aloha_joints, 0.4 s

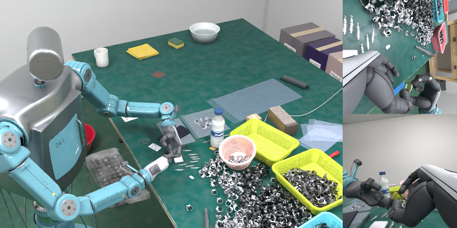R joints 43 2 -72 69 32 12 50, 458 219 107, -3 93 -37, 80 24 55, 9, tips 18 30 107, 18 62 108, 6 44 65. L joints 9 32 8 90 96 -77 56, 454 250 114, -3 -100 7, -65 7 76, 21, tips 17 -22 107, 17 -71 108, 6 -44 74. Torso joints 278. Camera 980 -1091 1311, -29 77 -57, 94 34 -1
[0.163, 0.553, 0.140, 1.563, 1.672, -1.343, 0.975, 0.21, 0.017, -0.022, 0.107, 0.017, -0.071, 0.108, 0.006, -0.044, 0.074, 0.742, 0.033, -1.260, 1.196, 0.551, 0.207, 0.877, 0.09, 0.018, 0.030, 0.107, 0.018, 0.062, 0.108, 0.006, 0.044, 0.065, 0.278]

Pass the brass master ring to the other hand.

[0.178, 0.528, 0.126, 1.520, 1.722, -1.369, 1.055, 0.21, 0.017, -0.022, 0.107, 0.016, -0.072, 0.107, 0.006, -0.044, 0.075, 0.705, -0.026, -1.252, 1.072, 0.573, 0.442, 0.931, 0.00, 0.017, 0.032, 0.105, 0.019, 0.058, 0.106, 0.006, 0.044, 0.064, 0.278]
